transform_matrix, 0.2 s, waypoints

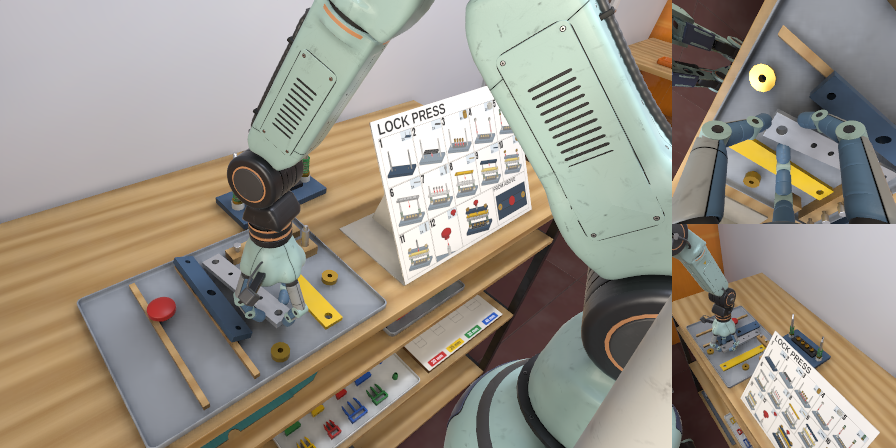R 366 175 37, -10 -1 -100, 99 14 -10, 36, tips 0 -24 146, 23 13 146, -24 13 146. Base. Camera -29 428 612, 57 -52 -64, -61 -79 9
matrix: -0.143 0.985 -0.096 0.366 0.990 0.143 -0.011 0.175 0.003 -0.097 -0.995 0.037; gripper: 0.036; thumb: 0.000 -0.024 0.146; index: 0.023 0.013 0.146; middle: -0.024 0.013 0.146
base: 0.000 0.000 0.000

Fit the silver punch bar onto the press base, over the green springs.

matrix: -0.152 0.982 -0.113 0.355 0.988 0.151 -0.013 0.170 0.004 -0.114 -0.993 0.040; gripper: 0.021; thumb: 0.000 -0.017 0.143; index: 0.011 0.009 0.142; middle: -0.011 0.009 0.142
